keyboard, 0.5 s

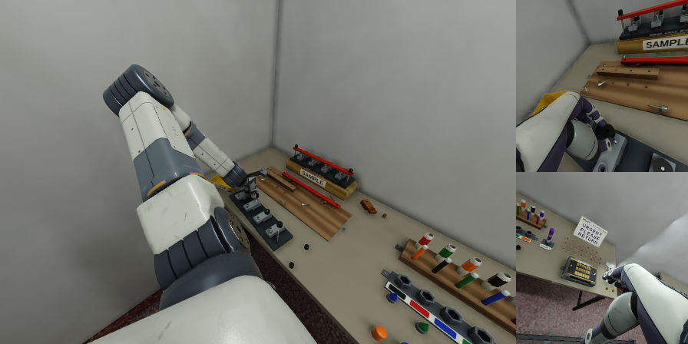R 461 177 -431, 0 100 0, 92 0 40, 96, tips 15 -12 123, 21 106 124, 4 106 125, -13 107 122, -28 104 102. L -13 537 569, 25 97 -2, -7 0 -100, 9, tips 15 -29 124, 16 -61 125, 7 -45 63, -10 -43 56, -22 -42 51. Base. Head 67 36. Camera 610, 0 59 81, 100 0 0

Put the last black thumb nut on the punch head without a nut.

L> d1 f3 s6 x9
